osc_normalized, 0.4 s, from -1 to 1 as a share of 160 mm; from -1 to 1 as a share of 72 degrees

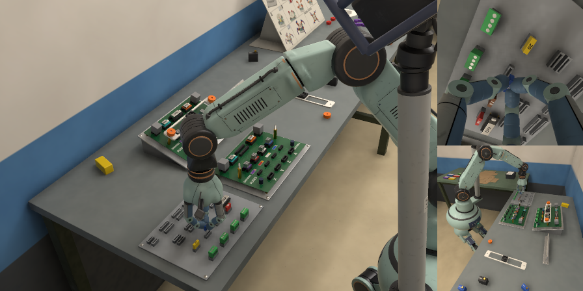R 295 434 40, -1 2 -100, 95 30 0, 1, tips 0 -10 145, 5 6 144, -5 6 143. Base. Camera -335 869 820, 64 -50 -59, -64 -76 -6

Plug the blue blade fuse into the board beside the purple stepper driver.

[0.044, -0.158, 0.091, 0.000, 0.000, -0.003, 0.41, 0.000, 0.000, 0.000, 0.000, 0.000, 0.000, 0.000, 0.000, 0.000, 0.000, 0.000, 0.000]
